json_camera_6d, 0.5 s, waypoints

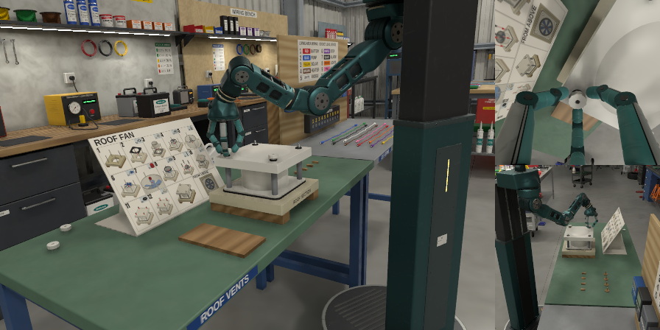R -64 -48 1131, 7 96 26, 85 8 -52, 34, tips 0 -25 151, 21 12 151, -22 13 152. Base. Camera 1233, -6 -96 -26
{"arm": {"position": [-0.064, -0.048, 1.131], "rotation": [0.523, -0.254, 0.814, 0.850, 0.081, -0.521], "gripper": 0.034, "thumb": [0.000, -0.025, 0.151], "index": [0.021, 0.012, 0.151], "middle": [-0.022, 0.013, 0.152]}, "base": [0.000, 0.000, 0.000]}

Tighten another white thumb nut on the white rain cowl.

{"arm": {"position": [-0.065, -0.047, 1.132], "rotation": [-0.079, -0.252, 0.965, 0.995, -0.079, 0.061], "gripper": 0.037, "thumb": [0.000, -0.027, 0.153], "index": [0.023, 0.013, 0.153], "middle": [-0.023, 0.013, 0.152]}, "base": [0.000, 0.000, 0.000]}
